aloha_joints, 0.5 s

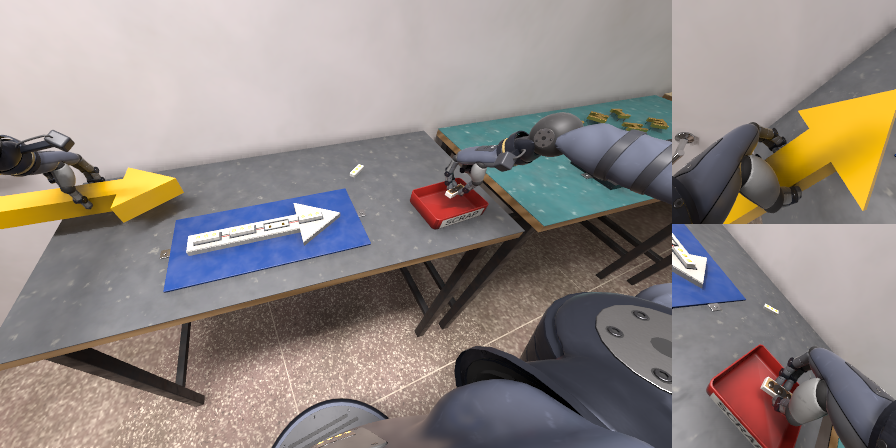R joints 74 100 -81 104 97 -44 -10, 450 -512 73, 4 1 -100, 98 20 4, 12, tips 15 33 124, 23 61 125, 6 60 124, -10 43 56, -22 42 51. L joints 78 32 -58 51 62 -66 5, 757 302 100, 0 0 -100, -99 15 0, 49, tips 15 -13 125, 24 -78 125, 6 -78 125, -10 -43 56, -22 -42 51. Torso joints 647. Camera 122 -32 496, 61 -27 -75, -41 -91 0
[1.361, 0.555, -1.017, 0.888, 1.085, -1.145, 0.094, 0.52, 0.015, -0.013, 0.125, 0.024, -0.078, 0.125, 0.006, -0.078, 0.125, -0.010, -0.043, 0.056, -0.022, -0.042, 0.051, 1.298, 1.746, -1.413, 1.823, 1.698, -0.771, -0.175, 0.13, 0.015, 0.033, 0.124, 0.023, 0.061, 0.125, 0.006, 0.060, 0.124, -0.010, 0.043, 0.056, -0.022, 0.042, 0.051, 0.647]

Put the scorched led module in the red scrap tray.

[1.362, 0.555, -1.018, 0.888, 1.085, -1.146, 0.095, 0.36, 0.019, -0.058, 0.110, 0.021, -0.055, 0.120, 0.005, -0.056, 0.118, -0.011, -0.043, 0.056, -0.021, -0.041, 0.051, 1.260, 1.736, -1.456, 1.816, 1.687, -0.693, -0.182, 0.00, 0.017, 0.057, 0.115, 0.021, 0.050, 0.121, 0.006, 0.049, 0.119, -0.010, 0.043, 0.056, -0.021, 0.041, 0.052, 0.647]
